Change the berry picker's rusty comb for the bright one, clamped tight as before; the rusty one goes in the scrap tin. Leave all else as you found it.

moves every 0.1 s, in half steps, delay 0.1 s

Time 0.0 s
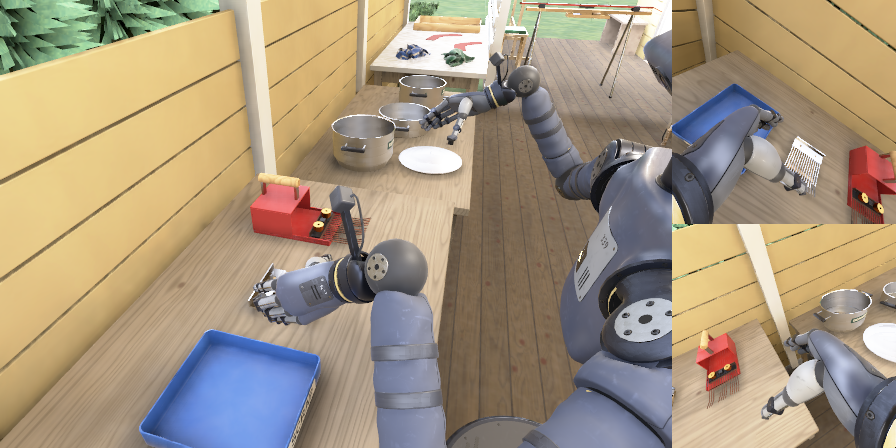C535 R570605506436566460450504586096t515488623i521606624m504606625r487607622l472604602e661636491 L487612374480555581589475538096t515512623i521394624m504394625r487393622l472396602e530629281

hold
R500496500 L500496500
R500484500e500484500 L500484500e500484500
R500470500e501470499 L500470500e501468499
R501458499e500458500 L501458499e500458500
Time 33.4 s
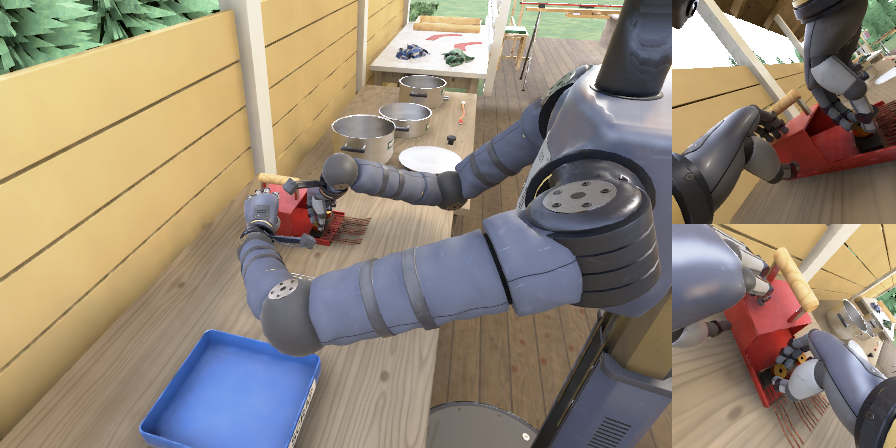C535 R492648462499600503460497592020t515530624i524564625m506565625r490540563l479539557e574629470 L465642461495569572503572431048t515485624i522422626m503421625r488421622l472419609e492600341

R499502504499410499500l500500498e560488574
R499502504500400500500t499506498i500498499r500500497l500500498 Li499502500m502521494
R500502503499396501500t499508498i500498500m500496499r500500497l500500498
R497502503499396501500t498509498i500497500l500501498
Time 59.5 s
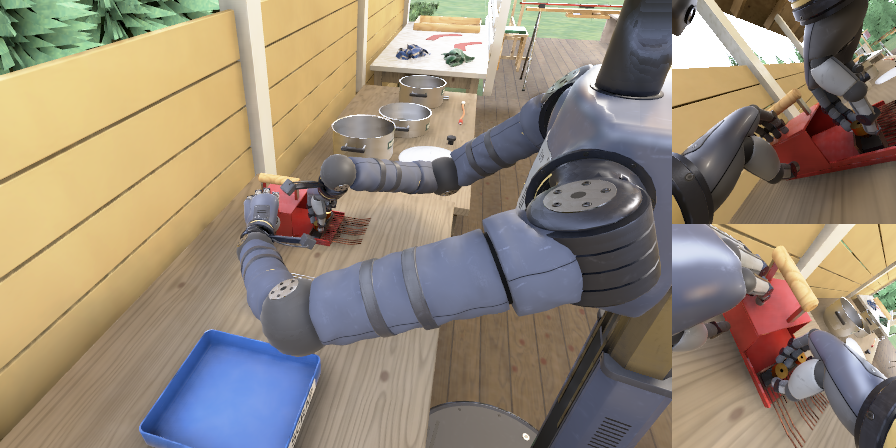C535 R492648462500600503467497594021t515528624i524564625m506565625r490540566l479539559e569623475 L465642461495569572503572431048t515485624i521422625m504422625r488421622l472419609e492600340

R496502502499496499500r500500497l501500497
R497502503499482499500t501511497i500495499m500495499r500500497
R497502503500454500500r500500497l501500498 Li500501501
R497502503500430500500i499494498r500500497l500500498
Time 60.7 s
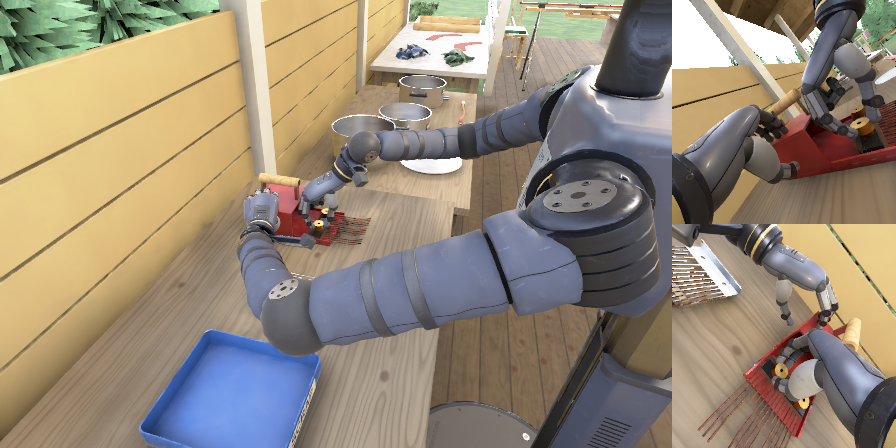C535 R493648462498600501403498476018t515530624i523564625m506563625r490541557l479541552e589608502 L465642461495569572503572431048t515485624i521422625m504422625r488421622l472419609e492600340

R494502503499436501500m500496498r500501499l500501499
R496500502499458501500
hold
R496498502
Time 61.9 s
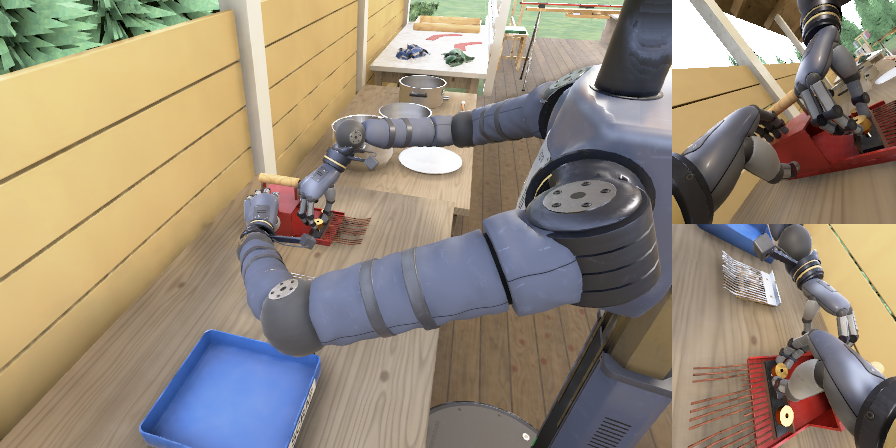C535 R492647462498600499421498439019t515530624i524564625m506563625r490543556l478542551e586604503 L465642461495569572503572431048t515485624i522422625m504422625r488421622l472419609e492600340

R497488503 Li499501501
R499482507499504499500
R507482522499516499500
R516486539500528500500
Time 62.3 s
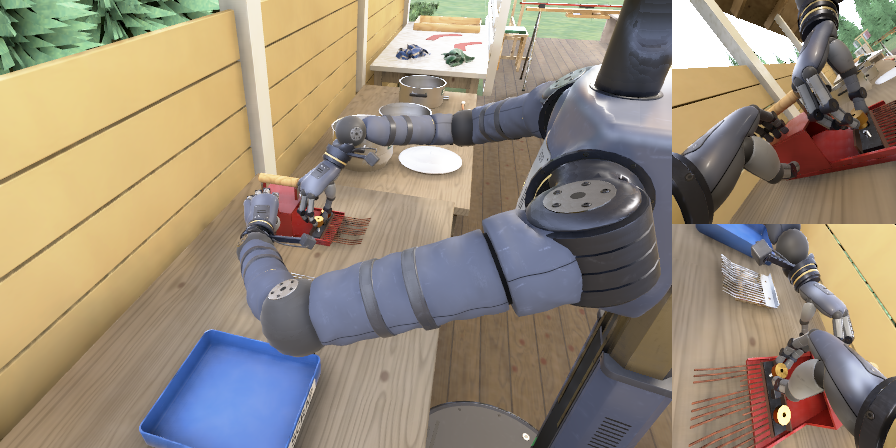C535 R493644463498600499419498441019t515530624i524564625m506563625r490543556l478542551e587603504 L465642461495569572503572431048t515485624i521422626m504421625r488421622l472419609e492600340

R525496556500542500500
R530504568500552500500 Li500502499
R533508574500558500500
R534510575500562500500t500509498i499495499m500496498
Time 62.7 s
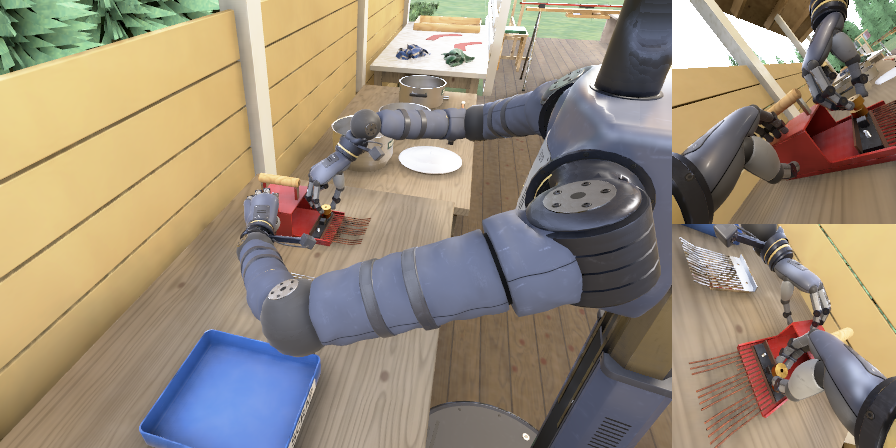C535 R499643476497600500404498472019t515530624i524564625m506563625r490543556l478542551e600601509 L465642461495569572503572431048t515485624i521422626m504422625r488421622l472419609e492600340

R534512575500562500500 Lm501520496
R530514571499558499500t500511498i499494499m500495498e541490508
R523520557499544499500t500511497
R514526540500530500500
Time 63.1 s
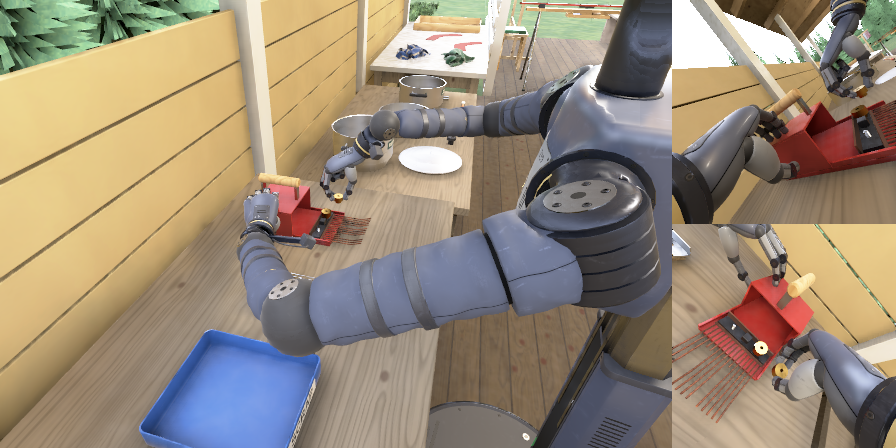C535 R506645492497600500401497516018t515530624i524564625m506563625r490543556l478542551e609600510 L465642460495569572503572431048t515485624i521422625m504421625r488421622l472419609e492600340

R507526522501518499500
R502520513501508499500
R499514504 Lm500520495
hold
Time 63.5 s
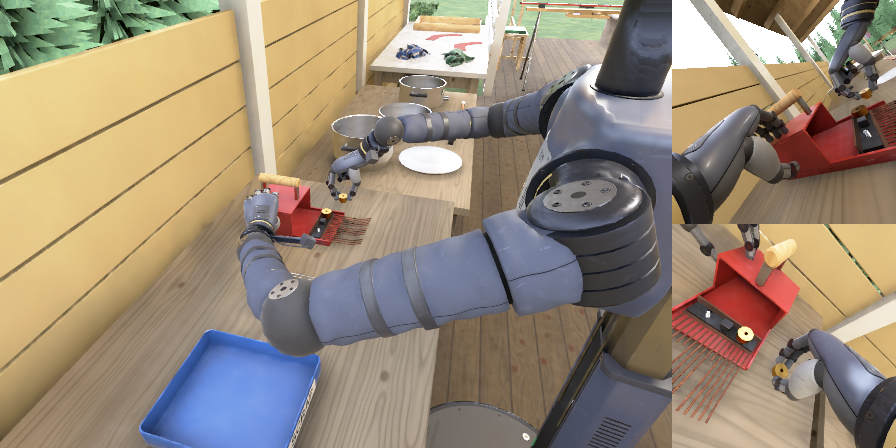C535 R508649496498600501404497527018t515530624i524564625m506563625r490543556l478542551e611601510 L465642460495569572504572431048t515485624i521422625m504421625r488421622l472419609e492600340

hold
Lm501520495
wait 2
R497508503
R497514503499502499500 Li500501500
R496518502
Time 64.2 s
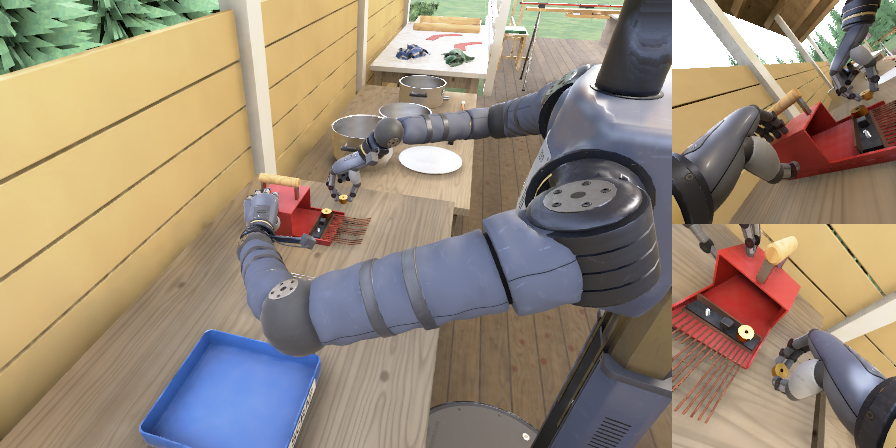C535 R508650496498600501404497527018t515530624i524564625m506563625r490543556l478542551e611602510 L465642461495569572503572431048t515485624i521422625m504422625r488421622l472419609e492600340

R496518502500500500500
R499514501
R497510503
hold
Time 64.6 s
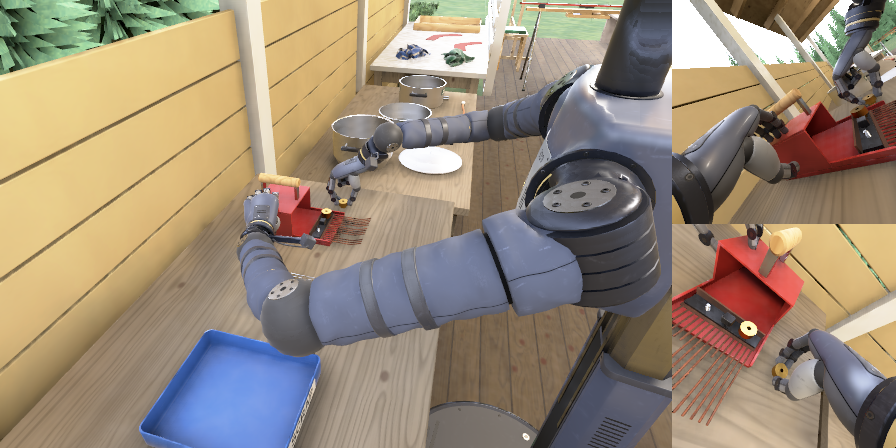C535 R508653496498600501404498528018t515530624i524564625m506563625r490543556l478542551e611603509 L465642461495569572503572431048t515485624i521422625m504422625r488421622l472419609e492600340

Rt502510497i499494498
R497504503
hold
Rt501508498i499496499m500497499
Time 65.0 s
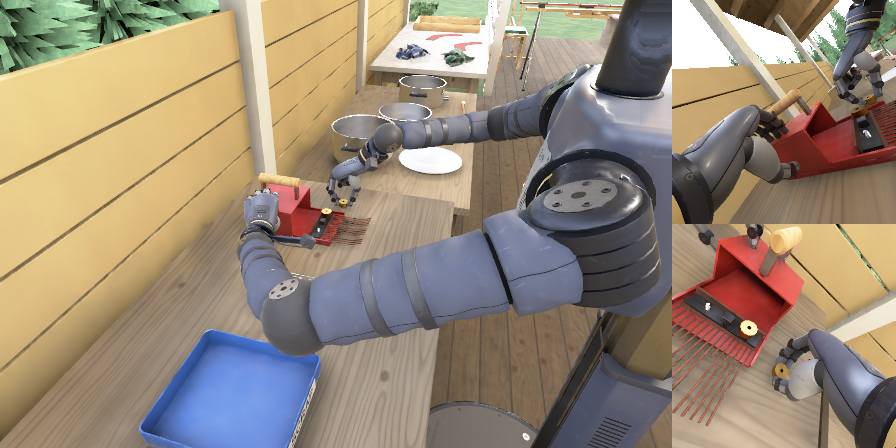C535 R508653496498600501404497528018t516530624i524563625m506563625r490543556l478542551e611603509 L465642461495569572503572431048t515485624i521422625m504422625r488421622l472419609e492600340

Rt500503500i500499500m500499500
R496502502500498500500t499499500i500501500m500501500
Rt500498500i500502500m500502500
R497500503499498499500t500497500i500503500m500504500
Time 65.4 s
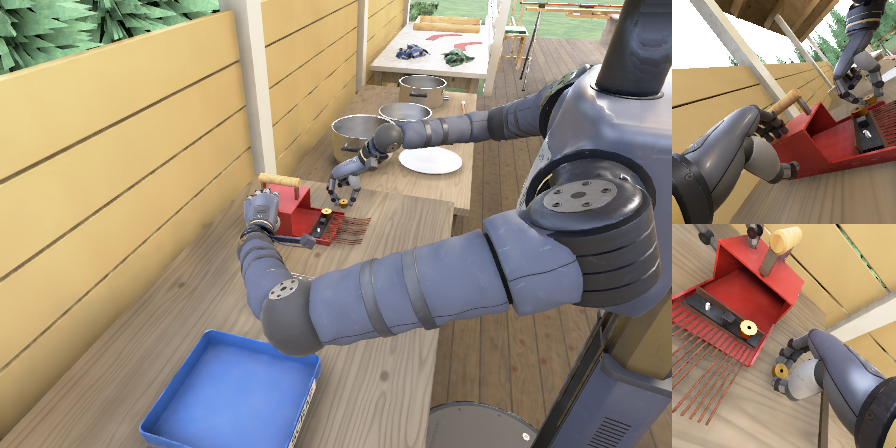C535 R508653496498600501404497527021t515528625i524564625m506564625r490543556l478542551e611603509 L465642461495569572503572431048t515485624i521422625m504422625r488421622l472419609e492600340

R497494503499500499500t500496500i500504500m500505500
R496484502500504500500t500496500i500505500m500505500r500498504l501498502 Lm500520494
R496470499500506500500m500504500r500499503l500499503
R496462496500508500500t500498500r500498507l501498505
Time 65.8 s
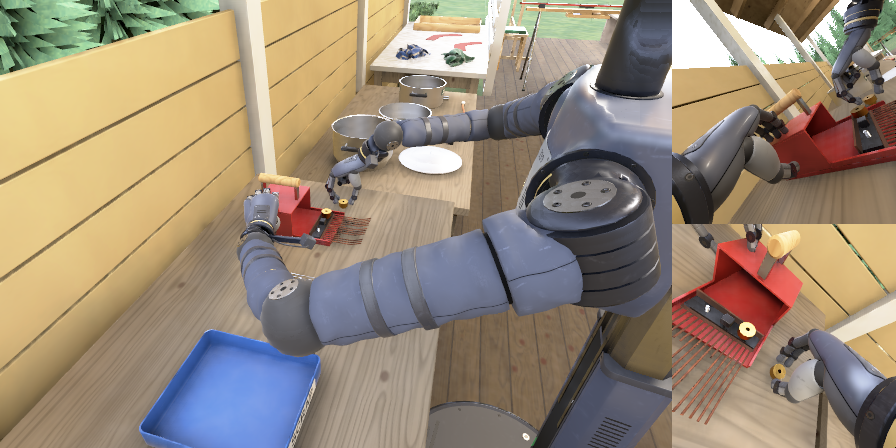C535 R508650496498600501404497528030t515524624i524569625m506569625r490542558l478541552e611601510 L465642461495569572503572431048t515485624i521422625m504422625r488421622l472419609e492600340

R490466488499518499500i500501500r500500504l500499503 Lm501519495
R482476481499532499500r500500504l501498503
R476488475500542500500r500500502l501499503
R476496470500548500500m501500500r500500502
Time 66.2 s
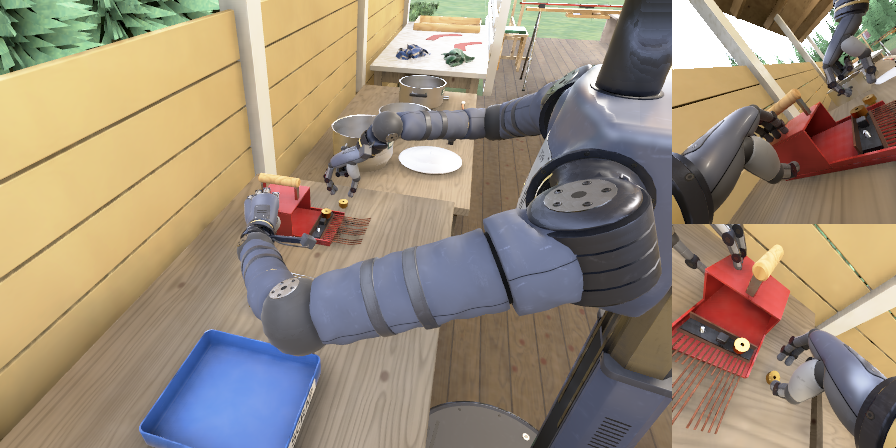C535 R506643493498600501411498545033t515523624i524571625m506571625r490541563l479539557e604605507 L465642461495569572503572431048t515485624i521422625m503422625r488421622l472419609e492600341

R475498468501552499500r500500502l500500502
R473500467501554499500
R473502467501556499500r500499501l500500501e420526456
R475502468501554499500
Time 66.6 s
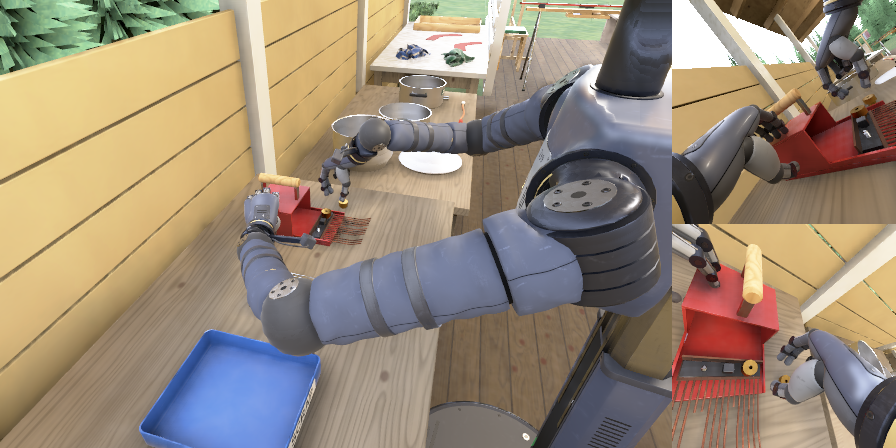C535 R502642485498600502436497577033t515523624i524571625m507571625r490541565l479539559e588612498 L465642461495569572503572431048t515485624i521422625m504422625r488421622l472419609e492600341

R478502471500548500500 Lm502519495
R481508474499540499500
R484514482500528497500
R490520490501518499500 Lm501519496
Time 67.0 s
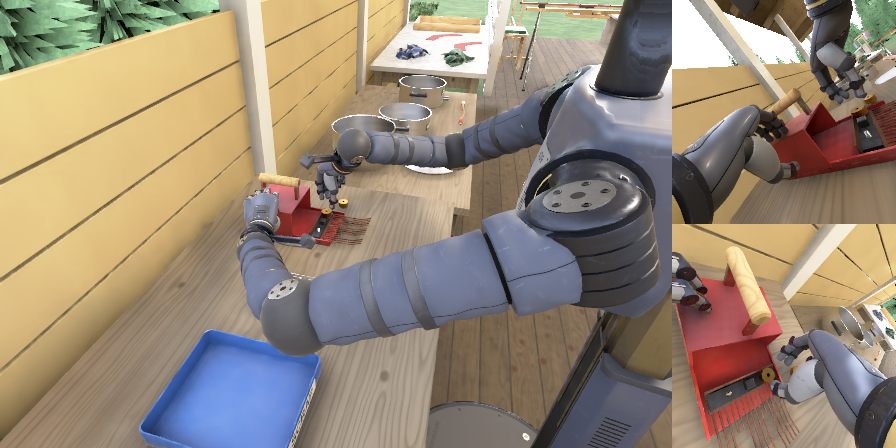C535 R497643479499600502465498594033t515523624i524571625m507571625r490540566l479539559e576616489 L465642461495569572503572431048t515485624i521422625m505421625r488421622l472419609e492600340

R494524497500508500500
R497524500 Lm500520496
R497520503
R497514503500500500500
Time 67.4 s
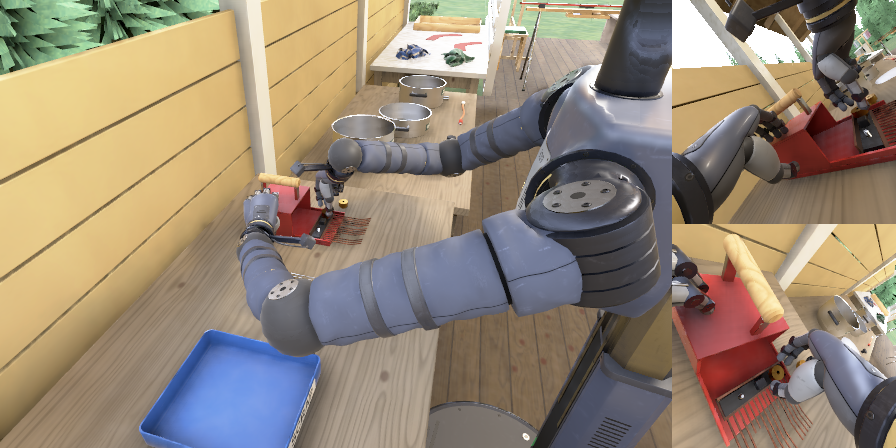C535 R497647478500600502471498596033t515523624i524571625m507571625r490540566l479539559e575617487 L465642461495569572504572431048t515485624i521422625m505421625r488421622l472419609e492600340

R496508502
hold
R497504503
hold
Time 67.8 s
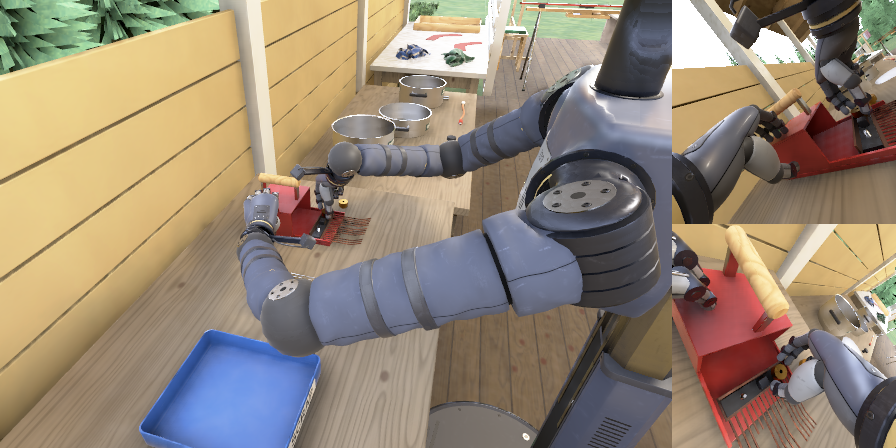C535 R497649478499600503471497596033t515523624i524571625m507571625r490540566l479539559e576618487 L465642460495569572504572431048t515485624i521422625m504421625r488421622l472419609e492600340

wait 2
Rt500505500i500495500m500496500
R497502503500496500500 Lm500520495
Rt500505500i500495500m500496500
R499502501499496499500t500504500i500495500m500496500
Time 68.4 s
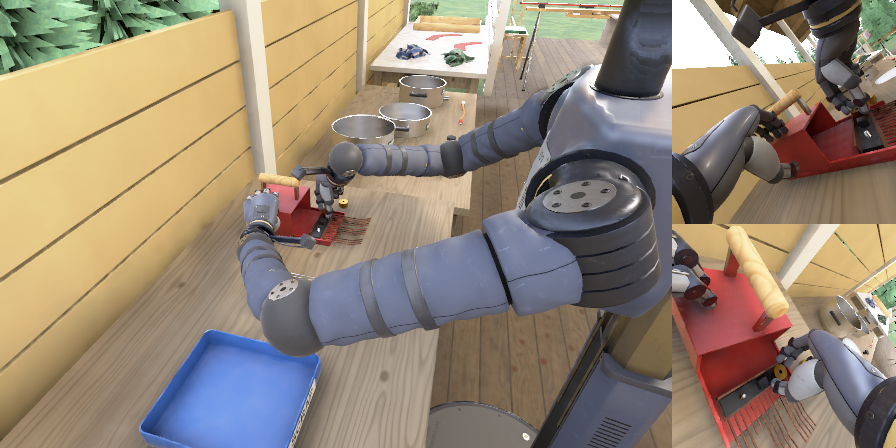C535 R497648478499600503469497595024t515527624i524566625m507567625r490540566l479539559e576618487 L465642461495569572503572431048t515485624i521422625m504421625r488421622l472419609e492600340

R497502500499496499500t500501500i500499500m499500500
R496504502500496500500t500505498i500498499m500498499r500500499l500500499
R496504502500494500500t500507498i499497499m500498499r500500497l500500497
R497502503500494500500t500504499i500499500m500499500l501500497
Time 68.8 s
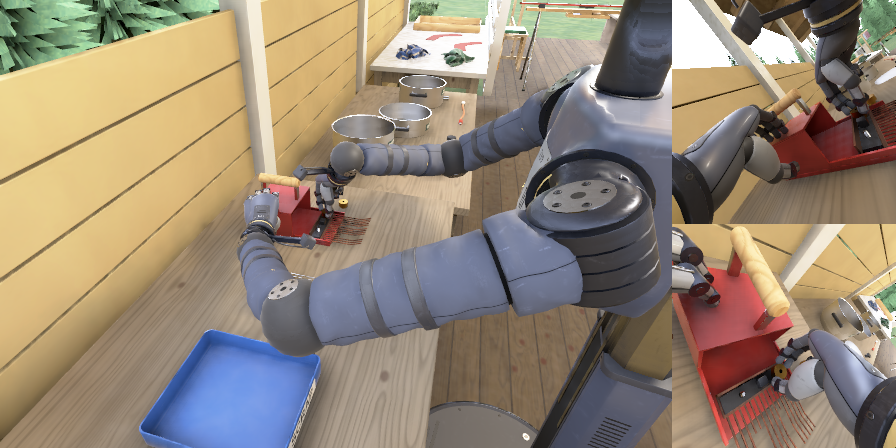C535 R497649477499600502465497594020t515530624i524564625m506565624r490540565l479539558e577617488 L465642461495569572503572431048t515485624i521422625m504421625r488421622l472419609e492600340

R497502503500494500500t500504499i500498500m500499500r500500497
R497502503499492499500t500505499m500498500r500500497l501501498
R497502503499488499500t500507498i499497499l500500498 Lm501521495
R497502503500482500500r500500497l500500498
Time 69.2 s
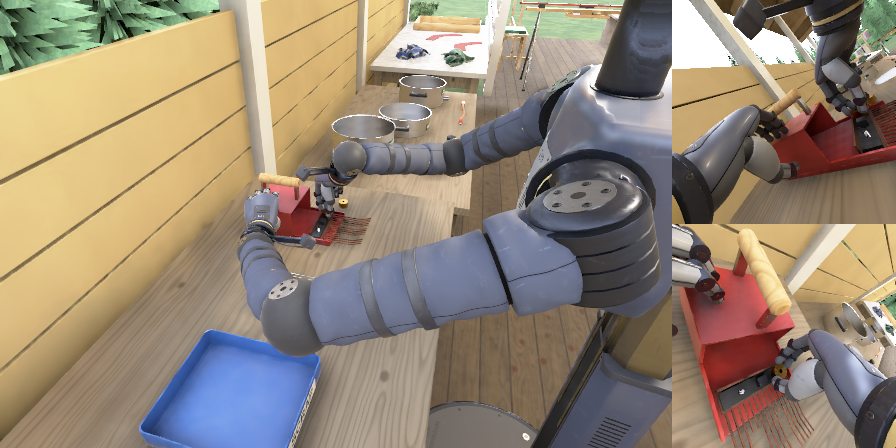C535 R497648478499600502459498591019t516530624i524563625m506564625r491540561l479539555e578617489 L465642461495569572503572431048t515485624i521422625m504421625r488421622l472419609e492600340

R497504503500478500500t500508498i499497499m500497499r500500497l500500498e516490521 Li500502500
R497502503500474500500l500501498
R497502503500470500500t499508498i500496499r499501498
R497502503500468500500t499509498m500497499l500501499
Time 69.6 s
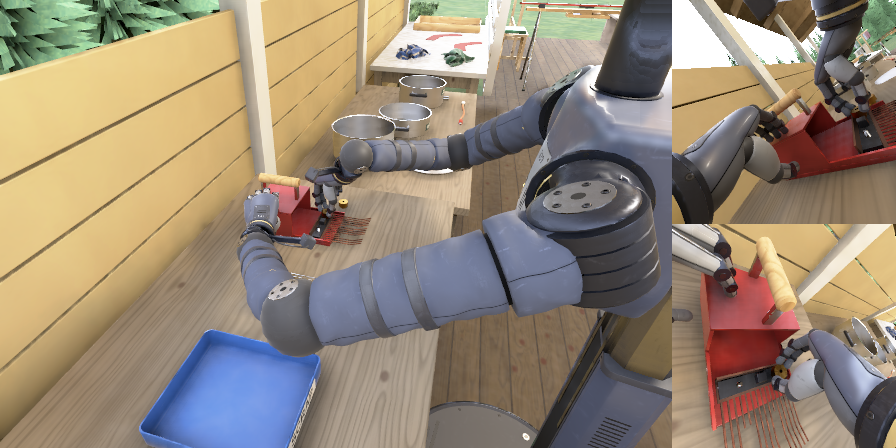C535 R497648477499600503442497582018t516530624i523563625m506564625r490540558l479540553e582615494 L465642461495569572503572431048t515485624i521422625m504421625r488421622l472419609e492600340

R497502503499466499500t499510498i500495499m500496499r500501498l500501499
R497502503499464499500r500501499l500501499
R497502503500462500500r500501499l500501499
R497504503499460501500t499511497r500501499l500501499
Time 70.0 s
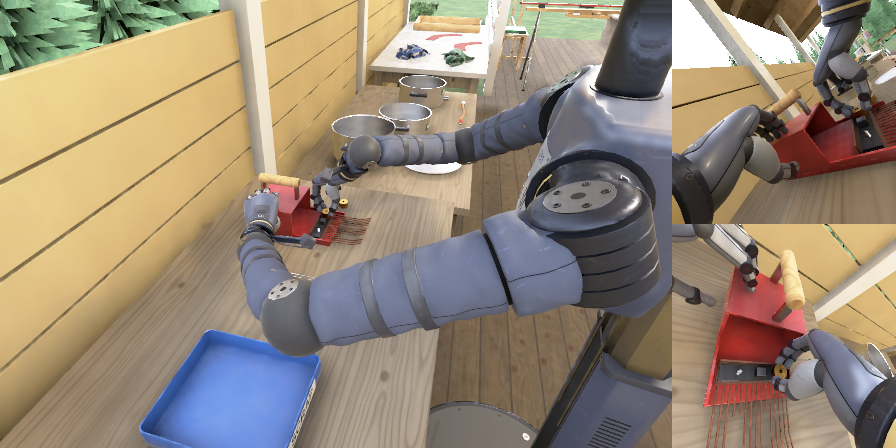C535 R497648477499600502422497563018t516530624i524562625m507564625r490542557l478541552e588613498 L465642461495569572503572431048t515485624i521422625m504421625r488421622l472419609e492600340

R497504503499456501500
R497502503500452500500e529472527
R496504504499442499500
R496504504499434499500
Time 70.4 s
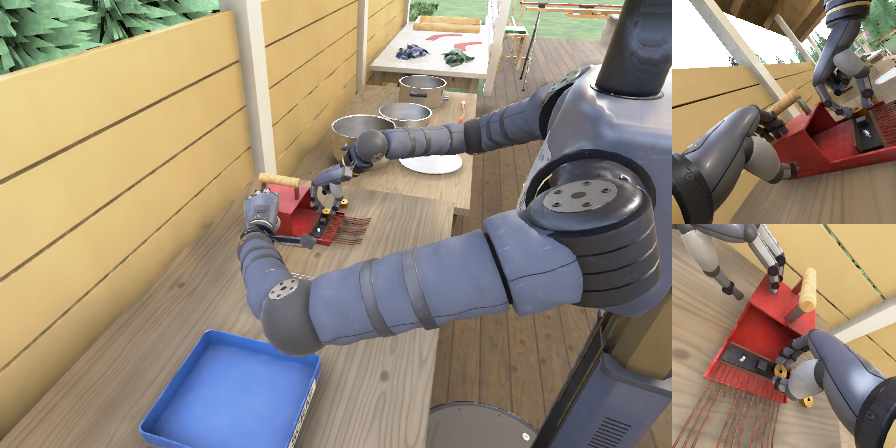C535 R497648477498600501404498529018t516530624i524562625m507564625r490542556l478542551e594607504 L465642461495569572503572431048t515485624i521422625m504422625r488421622l472419609e492600341

R496502504500426500500
R496504504499418499500 Lm501521495
R496504504499416499500e495460520
R496504504497420500500
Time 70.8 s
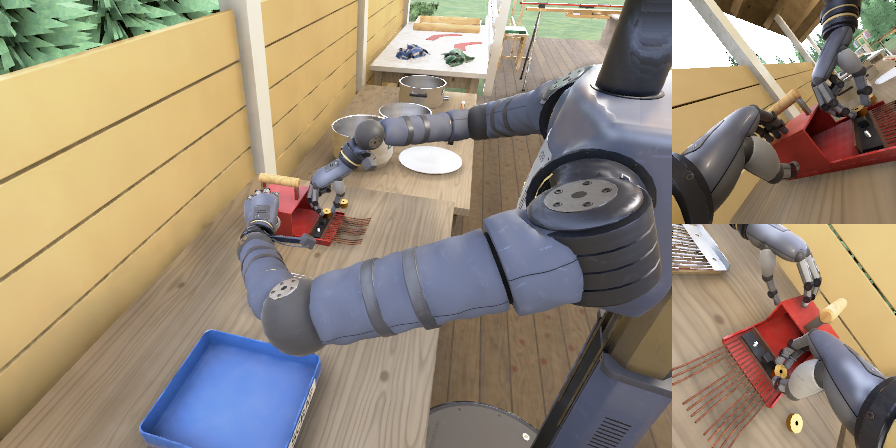C535 R497648478498600500405499470018t516530624i524562625m507564625r490542556l478542551e596599509 L465642461495569572503572431048t515485624i521422625m504422625r488421622l472419609e492600340

R496504504497420500500
R494504503499416501500
R494502503500410500500
R494504503499402499500
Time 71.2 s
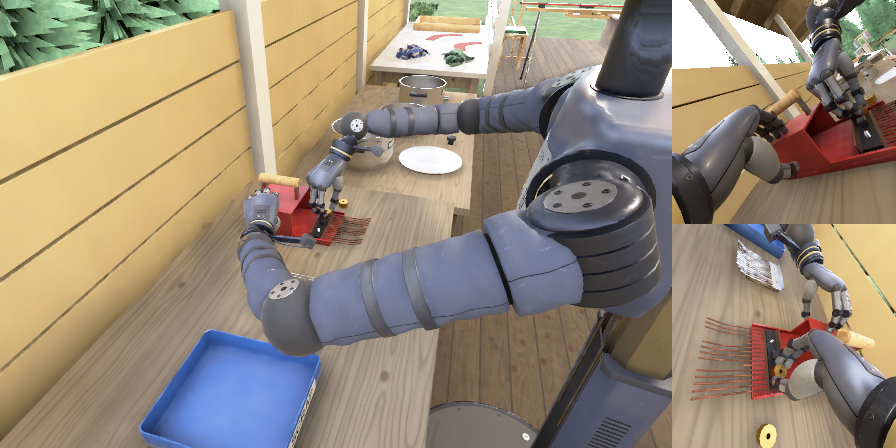C535 R497648478498600499441498420018t516531624i524562625m507564625r490542556l478542551e588598507 L465642461495569572503572431048t515485624i521422625m504422625r488421622l472419609e492600340

R493504502499398499500t499510497m499495498r499501500
R494502500499414499500
R494502500499440499500
R494502500500466497500
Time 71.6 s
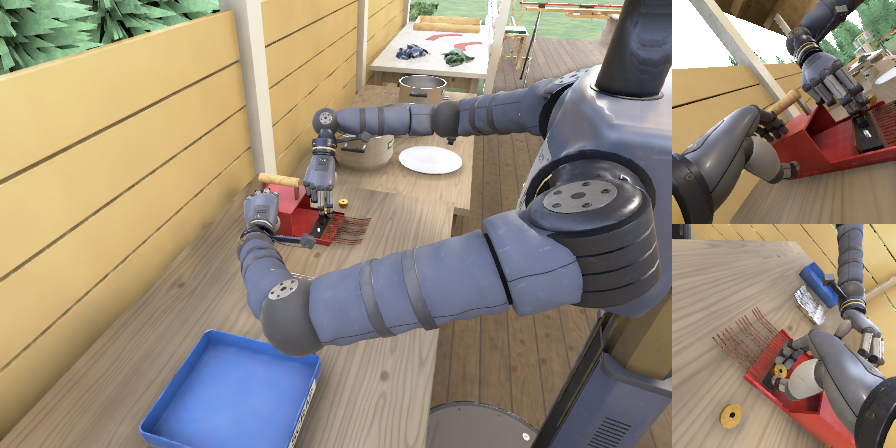C535 R497648478499600497498497400018t516531624i524563625m506564625r490543556l478542551e571596500 L465642461495569572503572431048t515485624i521422625m504422625r488421622l472419609e492600340

hold
hold
R496500499500502500500t499508498i499496499m500496499
R496498499500510500500t500503499i500499499m500499499
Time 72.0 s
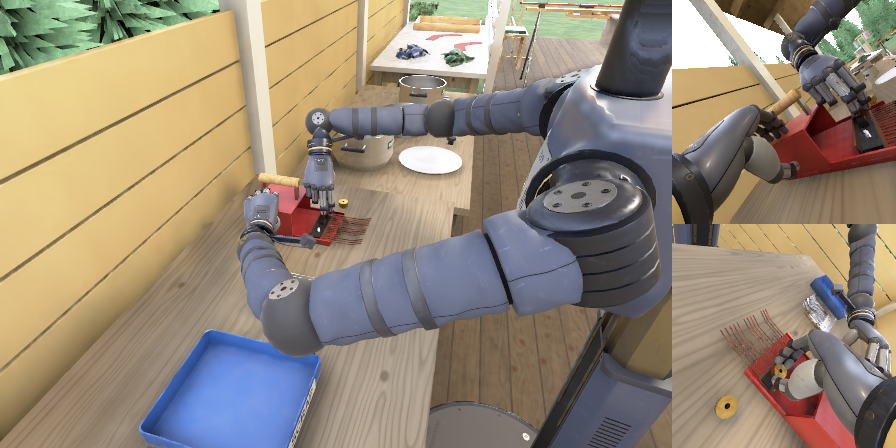C535 R497648478499600498503498400018t516531624i524563625m506564625r490543556l478542551e570596499 L465642461495569572503572431048t515485624i521422625m504422625r488421622l472419609e492600340

R496496499499538499500t500499500i500501500m500501500e536502523
R494494500499570499500t500498500i500502500m500502500
R499498501501592499500t500497500i500504500m500504500
R501500501500602500500t500495500i500506500m500505500
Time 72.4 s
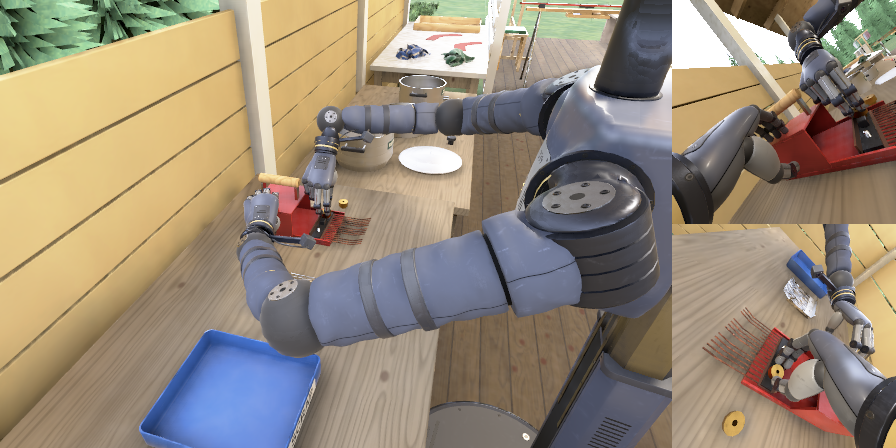C535 R497647478499600499457499410022t516528624i524565625m506566625r490543556l478542551e582597505 L465642461495569572503572431048t515485624i521422625m504422625r488421622l472419609e492600340

R500500500499596501500t499495500i500506500m500505500r500498504l500499501
R497500500499586501500t499496500r500499504l501498505
R496504499499582499500r500498507l500498504
R497504500499580499500l500500504
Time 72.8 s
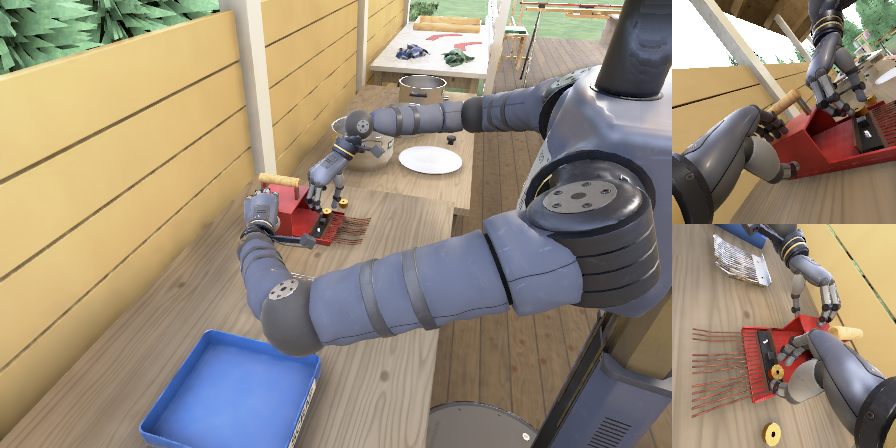C535 R497647478498600500410498457032t516523624i524570625m506570625r490541561l478540555e595597510 L465642461495569572503572431048t515485624i521422625m504422625r488421622l472419609e492600340

R497504500499580499500r500499505l501499504
R496504502500586500500r500500502l501499504
R496502502500594500500r500500502
R494502503500600500500
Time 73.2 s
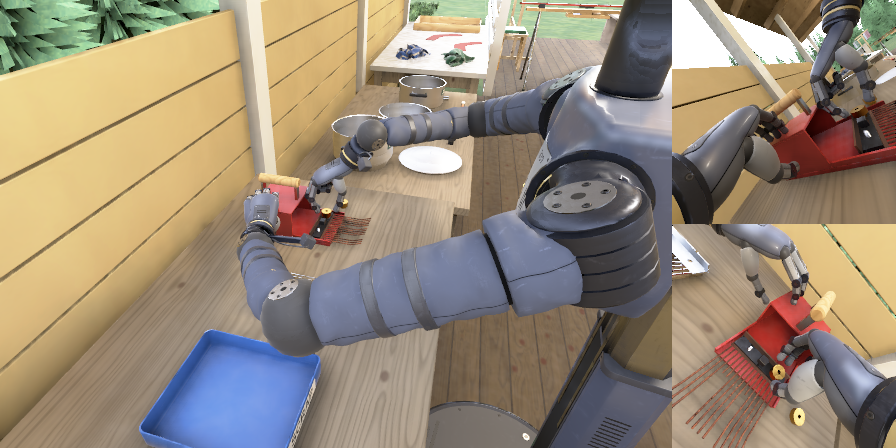C535 R497647477498600500402498520032t515523624i524571625m506571625r490540565l479539559e595602507 L465642461495569572503572431048t515485624i521422625m504422625r488421622l472419609e492600340

R494502503501604499500
R494504503501608499500
R496504502501608499500 Li501502500
R497504500500594497500
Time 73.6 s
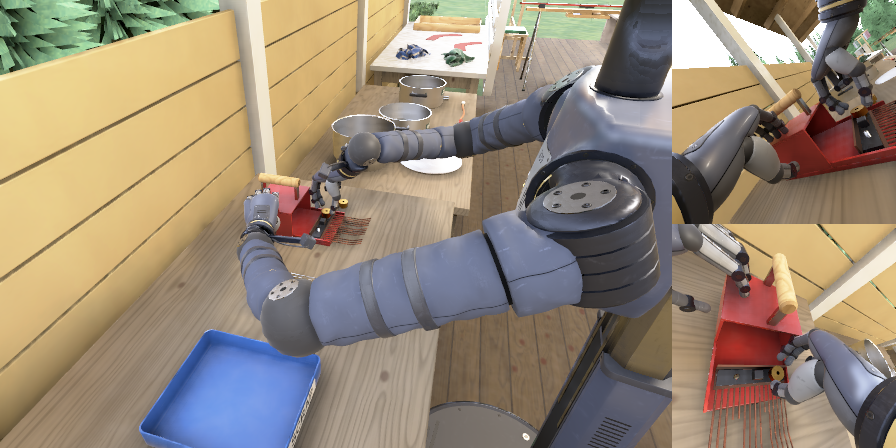C535 R497646478498600502446497584032t515523624i524571625m506571625r490540566l479539559e581612495 L465642461495569572503572431048t515485624i521422625m504422625r488421622l472419609e492600340

R497504500500572497500
R499504501500544497500
R499504501500518497500 Li500502500
hold
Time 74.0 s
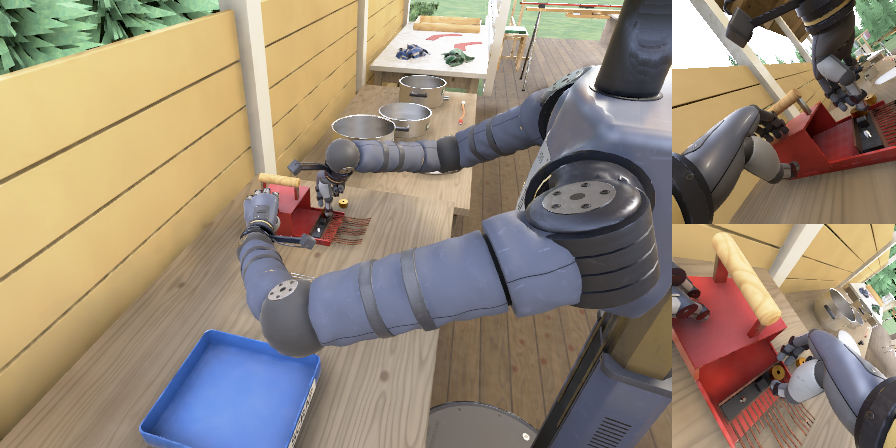C535 R497646478499600502479498598032t515523624i524571625m506571625r490540566l479539559e573615488 L465642461495569572503572431048t515485624i522422625m504422625r488421622l472419609e492600340

Li499501500
hold
R497506503t500504500i500496500m500496500
R497512503501498499500
R497514503501496499500t500504500i500496500m500496500
